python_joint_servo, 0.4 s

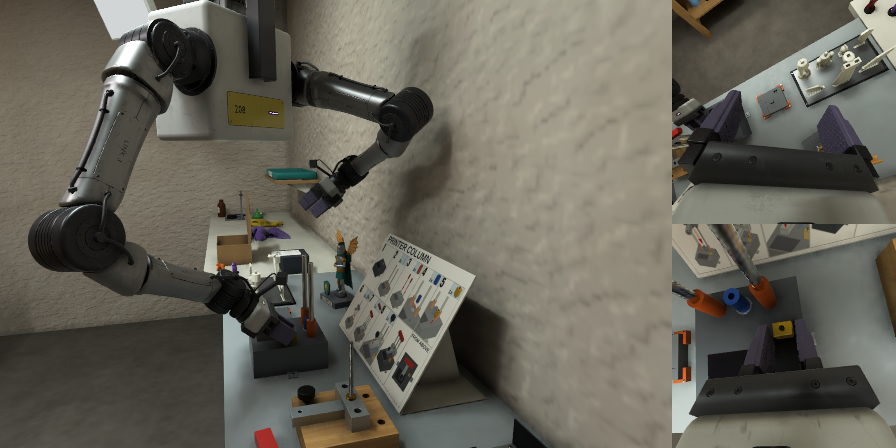R joints 8 39 -91 103 -49 -39 -98, 204 -73 89, 56 53 -64, 68 -73 0, 28. L joints 78 -14 144 141 -90 -59 65, 57 278 322, -65 -40 -64, -20 91 -37, 94. Torso joints 700. Camera 725 -807 505, -46 87 -18, 88 47 0
right.servo_j([0.146, 0.673, -1.581, 1.792, -0.849, -0.675, -1.708])
right.gripper.move(0.028)
left.servo_j([1.369, -0.248, 2.521, 2.454, -1.574, -1.037, 1.139])
left.gripper.move(0.094)
torso.move(0.700)

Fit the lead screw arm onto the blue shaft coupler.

right.servo_j([0.149, 0.688, -1.586, 1.825, -0.834, -0.690, -1.726])
right.gripper.move(0.034)
left.servo_j([1.369, -0.249, 2.522, 2.454, -1.573, -1.037, 1.139])
